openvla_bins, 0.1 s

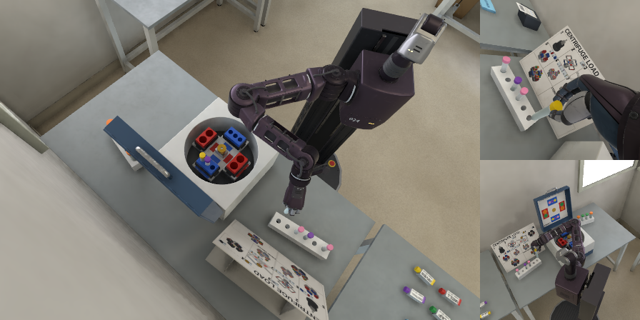R 178 152 993, -9 39 92, -14 91 -40, 14, tips 13 26 105, 20 54 106, 6 53 106, -9 35 47, -18 35 43. Base. Camera 1932, 10 -38 -92

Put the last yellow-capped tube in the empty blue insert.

120 112 123 128 127 125 0 128 128 128 128 128 128 128 128 128 128 128 128 128 128 128 128 128 128
